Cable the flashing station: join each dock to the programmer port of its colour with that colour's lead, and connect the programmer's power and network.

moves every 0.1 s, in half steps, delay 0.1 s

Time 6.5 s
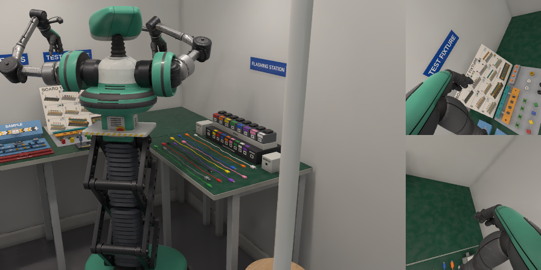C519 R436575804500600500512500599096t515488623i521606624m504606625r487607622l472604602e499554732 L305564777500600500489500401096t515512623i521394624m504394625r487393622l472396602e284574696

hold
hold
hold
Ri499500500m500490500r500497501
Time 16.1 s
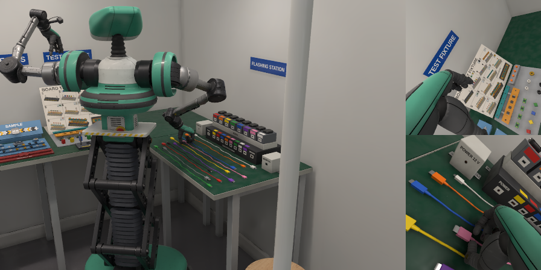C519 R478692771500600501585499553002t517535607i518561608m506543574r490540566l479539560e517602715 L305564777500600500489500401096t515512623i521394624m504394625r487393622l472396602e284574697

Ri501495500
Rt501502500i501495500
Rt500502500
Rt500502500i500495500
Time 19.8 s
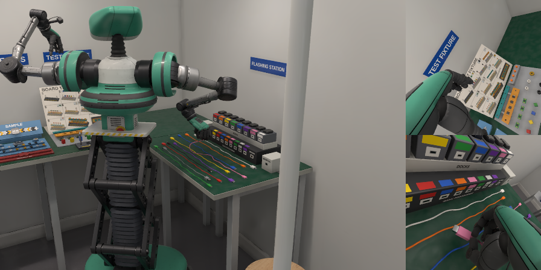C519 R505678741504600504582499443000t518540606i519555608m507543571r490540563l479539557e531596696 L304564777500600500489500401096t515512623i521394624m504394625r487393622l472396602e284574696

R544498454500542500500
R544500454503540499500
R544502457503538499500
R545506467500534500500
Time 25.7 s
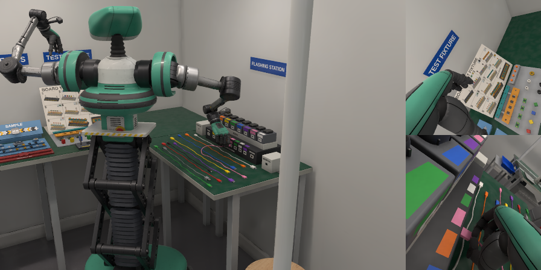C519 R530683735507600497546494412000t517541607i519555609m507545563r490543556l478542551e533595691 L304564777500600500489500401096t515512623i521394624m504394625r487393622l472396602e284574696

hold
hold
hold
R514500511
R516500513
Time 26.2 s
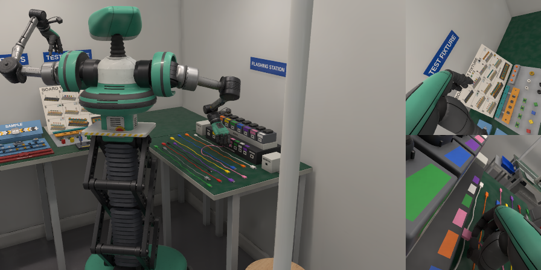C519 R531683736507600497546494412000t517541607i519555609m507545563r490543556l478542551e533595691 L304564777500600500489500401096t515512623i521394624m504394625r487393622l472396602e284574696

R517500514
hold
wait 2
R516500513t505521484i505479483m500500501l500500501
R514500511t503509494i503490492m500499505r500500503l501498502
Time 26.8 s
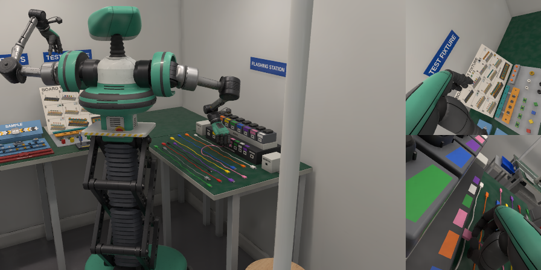C519 R531683736507600497546494412000t516541607i519555609m507545563r490543556l478542551e533595692 L304564777500600500489500401096t515512623i521394624m504394625r487393622l472396602e284574696

R511500509t502494498i500503497m499501507r500496506l501497505
R507500507t501488501i499509499m499499509r500496507l501498507
R504500505t501486502i499509499r500498506
R503498502t501490502i499507500m500499504r500501503
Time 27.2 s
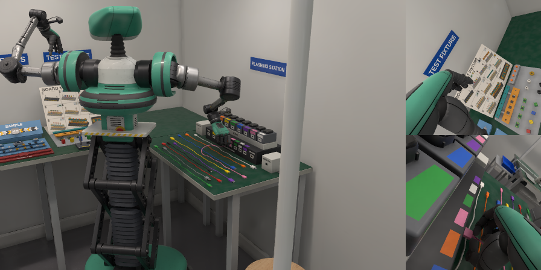C519 R531683737508600497546494412009t517530607i518564607m506543573r490540564l479539558e533595692 L304564777500600500489500401096t515512623i521394624m504394625r487393622l472396602e284574696

R499494497t500497500i499504500r500500502l500500502
R496488495t500501499r500500502
R489480491500496500500i500500501r500500501
R480472490499488502500i500498500
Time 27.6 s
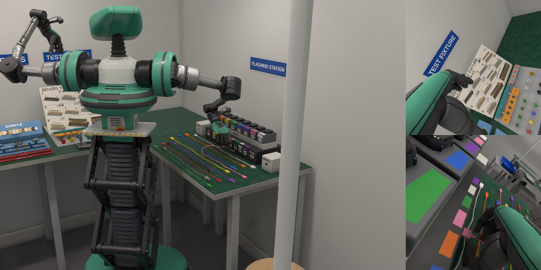C519 R530681736508600497547494412011t518529606i517567608m506543574r490540566l478539560e534594691 L305564777500600500489500401096t515512623i521394624m504394625r487393622l472396602e284574697

R468470491499478502500i500497500
R458474499499470502500
R456482517499464502500
R456490538499460502500i500499500
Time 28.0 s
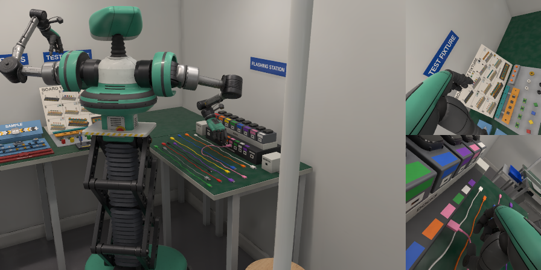C519 R522676736507600498563494423009t518530606i517565608m506543574r490540566l478539560e534593690 L304564777500600500489500401096t515512623i521394624m504394625r487393622l472396602e284574696

R457496556499458502500e483508544
R457498563499458502500
R460498565499460502500
R462498563499460502500
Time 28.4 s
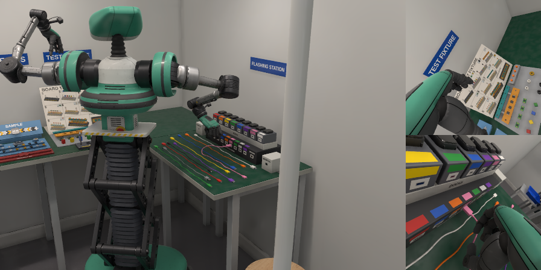C519 R514676748506600499583495444009t517530606i518564608m506543574r490540566l478539560e530595699 L304564777500600500489500401096t515512623i521394624m504394625r487393622l472396602e284574697

R460500562499458502500
R459498564501458503500
R459498564501460503500
R460498565501460503500
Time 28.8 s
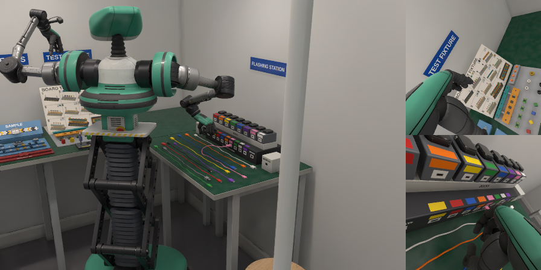C519 R506675761504600500595496470009t517530606i518564608m506543574r490540566l478539560e526596707 L304564777500600500489500401096t515512623i521394624m504394625r487393622l472396602e284574697

R462500563499458502500
R460498562499458502500
R459498564502460501500
R459498564501460503500
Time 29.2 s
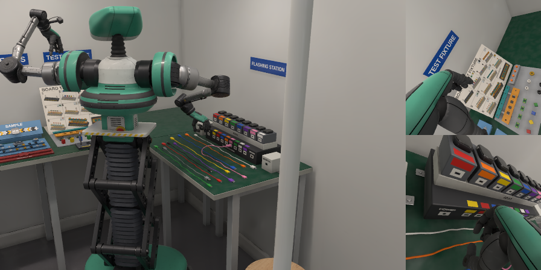C519 R498675774503600500600497499009t517530606i518564608m506543574r490540566l478539560e521597714 L305564777500600500489500401096t515512623i521394624m504394625r487393622l472396602e284574697

R460498565501458503500
R460498565501458503500
R460500562501458503500
R460500562501460503500
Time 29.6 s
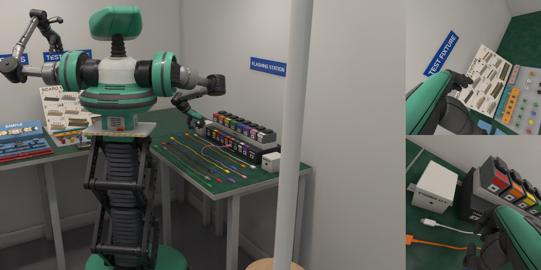C519 R490675788501600500596499528009t517530606i518564608m506543574r490540566l478539560e516596720 L304564777500600500489500401096t515512623i521394624m504394625r487393622l472396602e284574697

R463504557501462503500
R469512552500468500500
R479528536500476500500
R486542522502486501500
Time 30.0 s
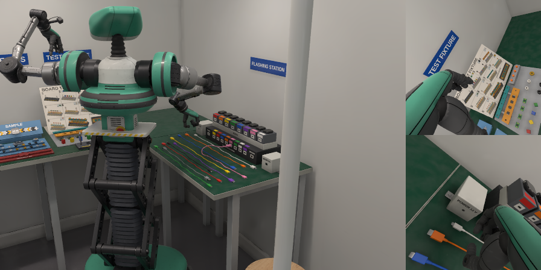C519 R483679799501600500586500550009t517530606i518564608m506543574r490540566l478539560e510597724 L304564777500600500489500401096t515512623i521394624m504394625r487393622l472396602e284574696

R495544508502494501500
R499532502
R501516498
hold
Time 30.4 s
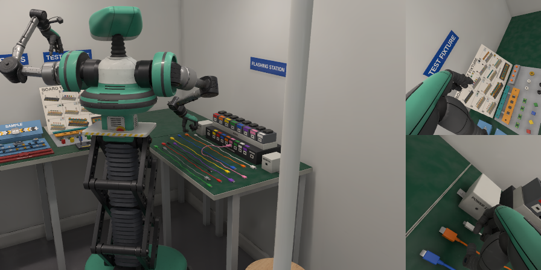C519 R483685799500600500586499552009t517530606i518564608m506543574r490540566l478539560e508600725 L304564777500600500489500401096t515512623i521394624m504394625r487393622l472396602e284574697

hold
hold
R494510506500504500500t500502500i500497500
R488520511500508500500i500497499l501500499
R484530514500510500500t500507498i501493497m500500498r500501498l501501498
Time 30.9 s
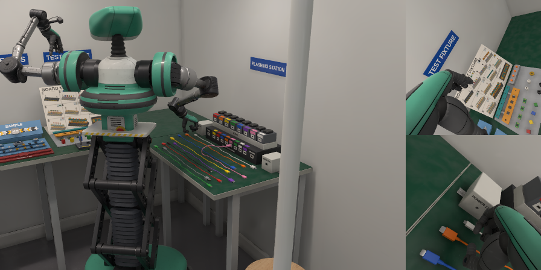C519 R482686800500600500587499550007t517531606i518563608m506543574r490540566l478539560e506601726 L305564777500600500489500401096t515512623i521394624m504394625r487393622l472396602e284574696

R487532513500510500500t500501500i500499499m500500501r500501500l501500500
R491528506t501504498i501495498m500500499r500500499l500500499
R496520502t500498501i500502501m500500501r500499501l500500501
R500510500t500501500i500498500
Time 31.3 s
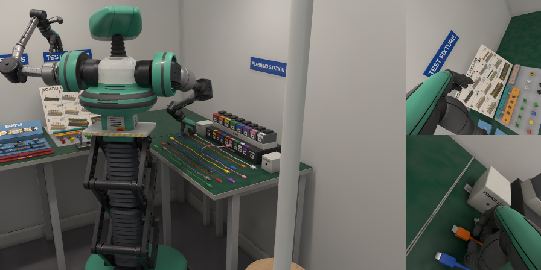C519 R480692802500600500589500546001t518535605i519559606m506543573r490540565l479539559e500605728 L304564777500600500489500401096t515512623i521394624m504394625r487393622l472396602e284574697

Rt499498502i499502502r500500501l500500501
Ri499503502
Rm500501501
Rt500501501i500499502
Rt500504500i500496501
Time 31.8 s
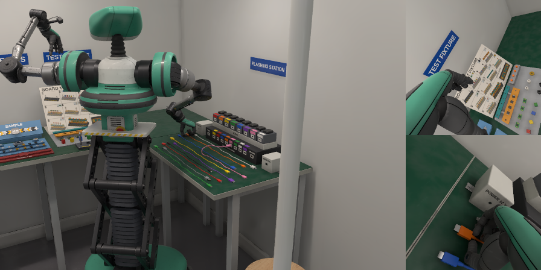C519 R479693802500600501589499546002t517535606i518559607m506543574r490540566l479539560e500605728 L304564777500600500489500401096t515512623i521394624m504394625r487393622l472396602e284574696

hold
Ri500495500
Rt500502500
Ri500495500
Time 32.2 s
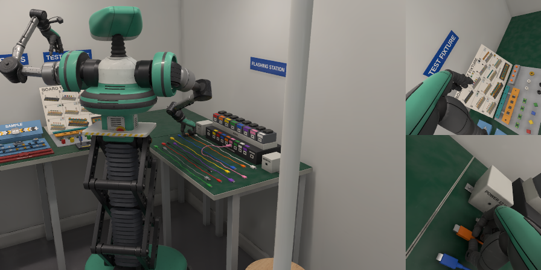C519 R480692802501600501589499545000t517538606i519556608m506544574r490540566l479539560e500605728 L305564777500600500489500401096t515512623i521394624m504394625r487393622l472396602e284574697

Rt500497500
Rt501503498i501496498
Rt501504498i501496498m500500498r500500499l500500499
Rr500500498l500500498
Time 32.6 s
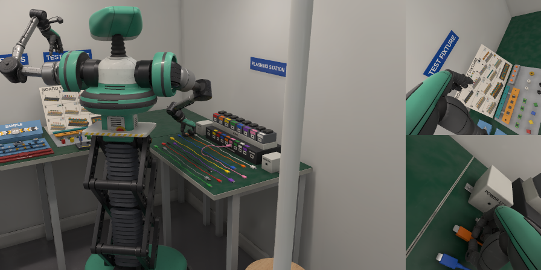C519 R480693802501600501589499545000t518538606i519554607m506544573r490540566l479539559e500605728 L305564777500600500489500401096t515512623i521394624m504394625r487393622l472396602e284574697

Rm500500498
Rm500500498r500501498
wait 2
R498500499
R498492499499500502500
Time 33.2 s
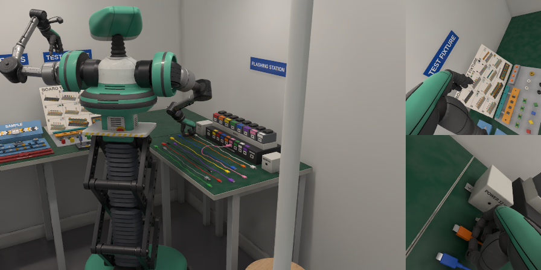C519 R480693802500600501589499545000t518539606i519554607m506544571r490541563l478539558e500605728 L305564777500600500489500401096t515512623i521394624m504394625r487393622l472396602e284574696

R498478499499506502500
R500462500500512500500
R502450497501520498500
R504444491501528498500
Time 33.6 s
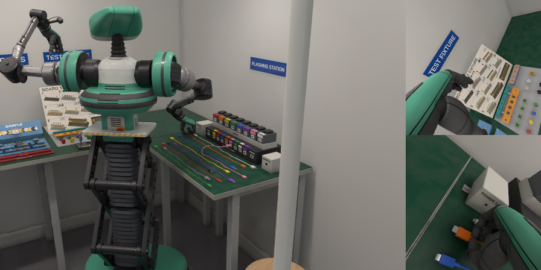C519 R480688802500600501591500540000t518539606i519554608m506544571r490541563l478539558e501602728 L304564777500600500489500401096t515512623i521394624m504394625r487393622l472396602e284574696

R510450478502534501500
R518462464502538501500
R527480446501540498500
R532492435501540498500
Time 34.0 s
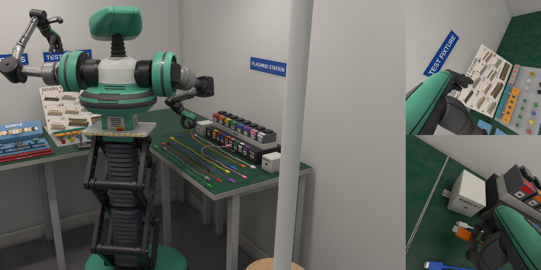C519 R483678795501600502599499514000t518539606i519554608m506544571r490541563l478539558e505600727 L304564777500600500489500401096t515512623i521394624m504394625r487393622l472396602e284574697

R536498430500540500500
R537498431500540500500
R536500430500540500500
R535500427501540498500
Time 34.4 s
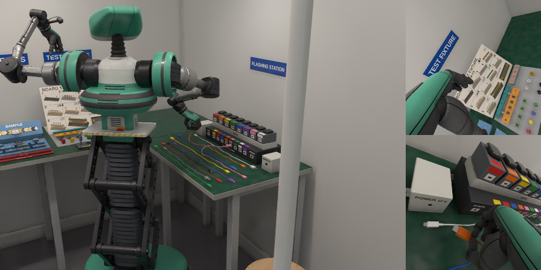C519 R489678783502600503599499489000t518539606i519554608m506544571r490541563l478539558e513601720 L305564777500600500489500401096t515512623i521394624m504394625r487393622l472396602e284574696

R536500430501540498500
R536500430500540500500
R536498430502540501500
R537500428500540500500
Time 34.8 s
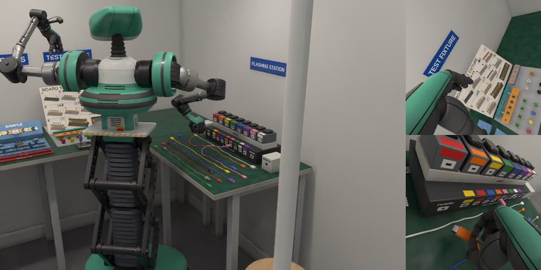C519 R496678768503600504592499462000t518539606i519554608m506544571r490541563l478539558e520601713 L304564777500600500489500401096t515512623i521394624m504394625r487393622l472396602e284574697

R536500430501540498500
R536500430501540498500
R536498430502540501500
R536498430502540501500
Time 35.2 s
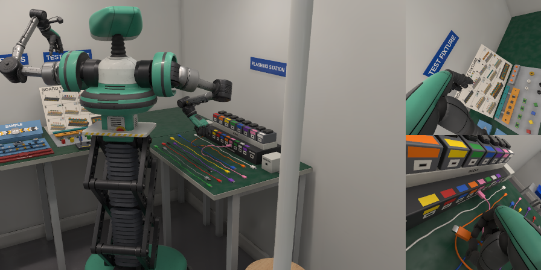C519 R504677752504600504576500435000t518539606i519554608m506544571r490541563l478539558e526600703 L304564777500600500489500401096t515512623i521394624m504394625r487393622l472396602e284574697

R536500433500538500500
R536502437500536500500
R538508453500530500500
R539516473500524500500
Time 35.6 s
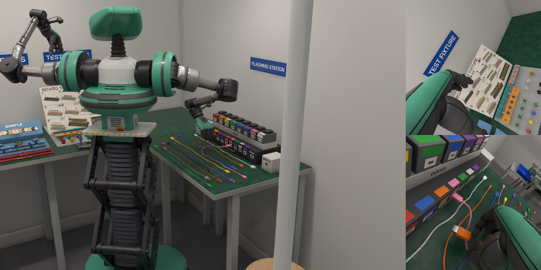C519 R511678740505600504559500419000t518539606i519554608m506544571r490541563l478539558e532597693 L305564777500600500489500401096t515512623i521394624m504394625r487393622l472396602e284574697

R538522493500514500500
R536526507500506500500
R528522511
R520516510
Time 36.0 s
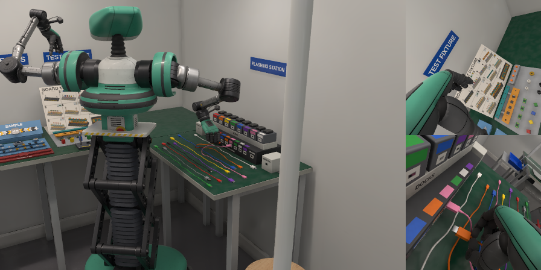C519 R518682739506600504552500414000t518539606i519554608m506544571r490541563l478539558e532597692 L305564777500600500489500401096t515512623i521394624m504394625r487393622l472396602e284574697

hold
hold
R499500502
hold
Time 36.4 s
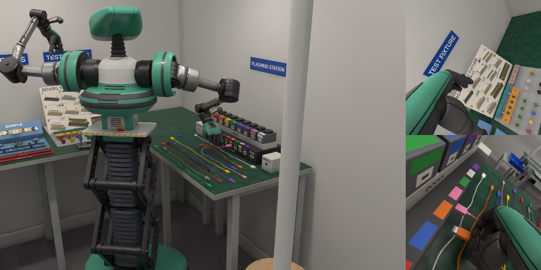C519 R520684740506600504552500415000t518539606i519554608m506544571r490541563l478539558e532598693 L304564777500600500489500401096t515512623i521394624m504394625r487393622l472396602e284574697

hold
R505500503497504498500
R510500507493508496500
R514500511491510496500
R516500513491510496500
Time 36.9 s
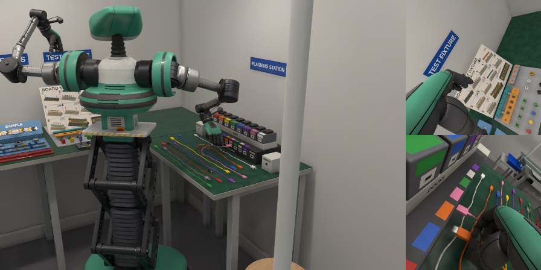C519 R521684741508600500549497413000t518539606i519554608m506544571r490541563l478539558e530599695 L304564777500600500489500401096t515512623i521394624m504394625r487393622l472396602e284574697

R515500510
R512500508498504499500
R510498507
R507498504
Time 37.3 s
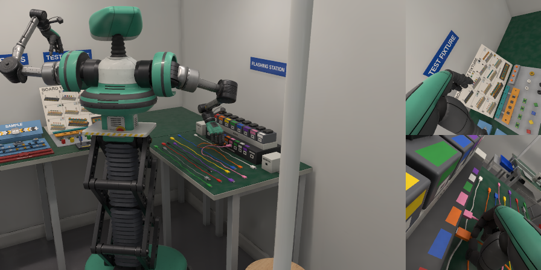C519 R524684743508600496545493411000t517539606i519554608m506544571r490541563l478539558e529600697 L304564777500600500489500401096t515512623i521394624m504394625r487393622l472396602e284574697

R508498503t501504498i501496498l501500499
R506500502
Rt501506497i501495497m500500499r500500499
hold
